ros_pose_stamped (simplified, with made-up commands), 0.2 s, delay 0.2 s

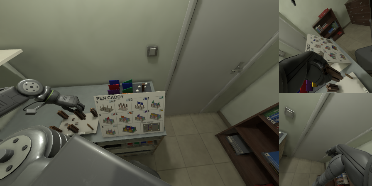R 525 -265 563, 0 0 -100, 100 0 0, 81, tips 13 -10 103, 18 89 104, 3 90 105, -11 90 102, -24 88 86. L 229 439 235, 0 1 -100, -53 85 1, 19, tips 12 -24 104, 19 -55 105, 5 -56 105, -9 -35 47, -18 -35 43. Base. Head 23 49. Camera 123 31 677, 61 26 -75, 39 -92 0
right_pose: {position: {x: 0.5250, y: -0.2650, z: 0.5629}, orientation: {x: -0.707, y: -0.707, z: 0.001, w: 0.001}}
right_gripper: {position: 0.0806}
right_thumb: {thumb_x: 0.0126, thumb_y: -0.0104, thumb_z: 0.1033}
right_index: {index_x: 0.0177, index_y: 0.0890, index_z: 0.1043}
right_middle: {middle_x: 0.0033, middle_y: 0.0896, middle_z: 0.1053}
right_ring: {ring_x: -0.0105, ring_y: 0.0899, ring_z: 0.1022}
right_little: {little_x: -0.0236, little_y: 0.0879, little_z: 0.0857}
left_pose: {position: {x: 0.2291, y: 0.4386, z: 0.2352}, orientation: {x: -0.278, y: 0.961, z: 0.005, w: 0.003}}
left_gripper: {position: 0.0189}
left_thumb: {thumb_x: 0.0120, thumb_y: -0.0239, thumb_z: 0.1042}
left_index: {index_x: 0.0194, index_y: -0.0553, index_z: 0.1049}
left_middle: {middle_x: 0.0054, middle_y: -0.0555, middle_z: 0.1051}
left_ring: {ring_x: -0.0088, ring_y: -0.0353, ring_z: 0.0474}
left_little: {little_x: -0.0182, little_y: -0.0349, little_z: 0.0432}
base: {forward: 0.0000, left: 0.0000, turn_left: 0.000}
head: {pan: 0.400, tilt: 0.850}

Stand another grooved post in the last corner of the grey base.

right_pose: {position: {x: 0.5252, y: -0.2645, z: 0.5631}, orientation: {x: -0.707, y: -0.707, z: 0.001, w: 0.001}}
left_pose: {position: {x: 0.2149, y: 0.4234, z: 0.2092}, orientation: {x: -0.247, y: 0.969, z: 0.002, w: -0.001}}
left_gripper: {position: 0.0040}
left_thumb: {thumb_x: 0.0128, thumb_y: -0.0380, thumb_z: 0.1001}
left_index: {index_x: 0.0190, index_y: -0.0494, index_z: 0.1034}
left_middle: {middle_x: 0.0046, middle_y: -0.0482, middle_z: 0.1024}
left_ring: {ring_x: -0.0085, ring_y: -0.0351, ring_z: 0.0475}
left_little: {little_x: -0.0179, little_y: -0.0349, little_z: 0.0433}
base: {forward: 0.0001, left: -0.0001, turn_left: 0.000}
